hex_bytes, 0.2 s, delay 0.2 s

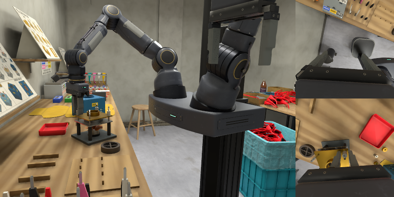R -292 219 915, 0 100 0, -72 0 70, 26. L 171 -6 435, 0 100 0, -47 0 88, 110. Base. Camera 337, 0 17 99, 100 -2 0

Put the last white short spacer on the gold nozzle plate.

7FF80372C800800800C42800800800800800800000800800800
